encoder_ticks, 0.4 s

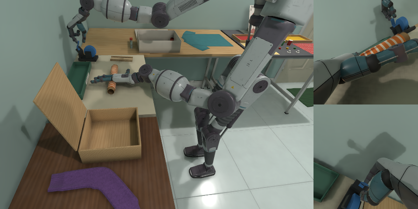R joints 59 22 -12 55 24 -70 1, 905 -415 916, -10 0 -100, 99 -8 -10, 12, tips 22 35 152, 23 79 154, 9 55 91. L joints 27 11 -50 87 -37 -49 71, 680 -79 733, 46 -7 -88, -89 0 -46, 119, tips 155 -9 50, 37 -177 119, 6 -190 125. Torso joints 552. Base. Camera 555 830 1384, -13 -76 -64, -99 12 6
2716,2303,1910,2673,2317,1252,2058,12,22,35,152,23,79,154,9,55,91,2351,2175,1478,3038,1624,1491,2861,119,155,-9,50,37,-177,119,6,-190,125,552,0,0,2048

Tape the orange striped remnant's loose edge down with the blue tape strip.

2684,2306,1917,2713,2305,1296,2075,16,22,32,153,23,84,155,8,55,93,2350,2175,1478,3037,1622,1493,2863,119,155,-9,50,38,-178,119,6,-190,125,552,0,0,2048
